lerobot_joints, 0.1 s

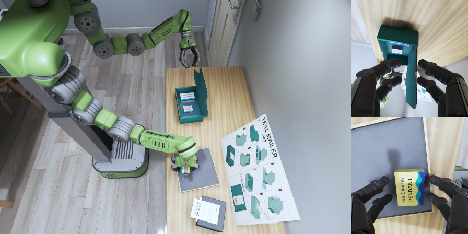R joints 22 7 43 57 52 -137 -150, 524 -377 881, 0 0 -100, -100 0 0, 70, tips 18 -44 147, 18 42 146, -18 42 146, -18 -42 146. L joints 18 7 57 51 105 -144 -104, 579 172 1031, 16 -68 -71, 96 27 -5, 28, tips 18 22 146, 18 -22 146, -18 -22 146, -18 22 147. Torso joints 735. Base. Camera 475 -674 1867, 1 51 -86, 100 -2 -1
{"right_j1.pos": 22.3, "right_j2.pos": 7.3, "right_j3.pos": 43.1, "right_j4.pos": 57.4, "right_j5.pos": 52.5, "right_j6.pos": -137.5, "right_j7.pos": -150.1, "right_grip.pos": 55, "right_thumb_x.pos": 18.4, "right_thumb_y.pos": -43.8, "right_thumb_z.pos": 146.7, "right_index_x.pos": 18.4, "right_index_y.pos": 42.1, "right_index_z.pos": 146.4, "right_middle_x.pos": -18.4, "right_middle_y.pos": 42.1, "right_middle_z.pos": 146.4, "right_ring_x.pos": -18.4, "right_ring_y.pos": -41.6, "right_ring_z.pos": 146.3, "left_j1.pos": 17.8, "left_j2.pos": 7.2, "left_j3.pos": 57.3, "left_j4.pos": 50.7, "left_j5.pos": 105.4, "left_j6.pos": -144.0, "left_j7.pos": -104.1, "left_grip.pos": 22, "left_thumb_x.pos": 18.3, "left_thumb_y.pos": 22.5, "left_thumb_z.pos": 146.4, "left_index_x.pos": 18.4, "left_index_y.pos": -21.5, "left_index_z.pos": 146.2, "left_middle_x.pos": -18.4, "left_middle_y.pos": -22.0, "left_middle_z.pos": 146.4, "left_ring_x.pos": -18.4, "left_ring_y.pos": 22.0, "left_ring_z.pos": 146.5, "t1.pos": 735.2, "forward.pos": 0.0, "left.pos": 0.0, "turn_left.pos": 0.0}

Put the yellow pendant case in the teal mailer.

{"right_j1.pos": 22.3, "right_j2.pos": 7.2, "right_j3.pos": 43.0, "right_j4.pos": 57.6, "right_j5.pos": 52.2, "right_j6.pos": -137.2, "right_j7.pos": -150.3, "right_grip.pos": 49, "right_thumb_x.pos": 18.4, "right_thumb_y.pos": -39.2, "right_thumb_z.pos": 146.7, "right_index_x.pos": 18.4, "right_index_y.pos": 37.2, "right_index_z.pos": 146.4, "right_middle_x.pos": -18.4, "right_middle_y.pos": 37.1, "right_middle_z.pos": 146.4, "right_ring_x.pos": -18.4, "right_ring_y.pos": -36.6, "right_ring_z.pos": 146.3, "left_j1.pos": 17.8, "left_j2.pos": 7.2, "left_j3.pos": 57.3, "left_j4.pos": 50.7, "left_j5.pos": 105.5, "left_j6.pos": -144.0, "left_j7.pos": -104.1, "left_grip.pos": 23, "left_thumb_x.pos": 18.3, "left_thumb_y.pos": 23.1, "left_thumb_z.pos": 146.8, "left_index_x.pos": 18.4, "left_index_y.pos": -21.6, "left_index_z.pos": 146.1, "left_middle_x.pos": -18.4, "left_middle_y.pos": -22.0, "left_middle_z.pos": 146.4, "left_ring_x.pos": -18.4, "left_ring_y.pos": 22.0, "left_ring_z.pos": 146.6, "t1.pos": 735.2, "forward.pos": -0.1, "left.pos": 0.0, "turn_left.pos": 0.0}
